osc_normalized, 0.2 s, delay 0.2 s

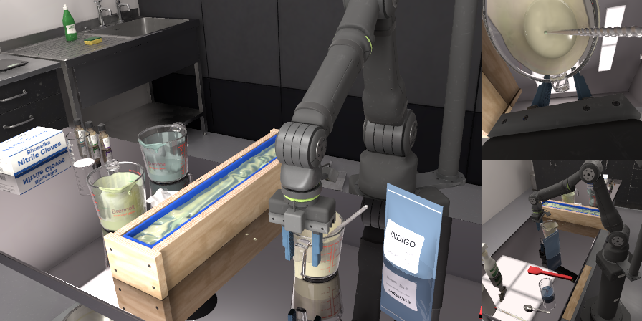R 380 405 78, 0 0 -100, -79 61 0, 42. Camera 602 1174 656, -14 -89 -43, -98 19 -7

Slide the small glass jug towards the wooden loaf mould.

[0.000, 0.000, 0.000, 0.000, 0.000, 0.000, 0.97]
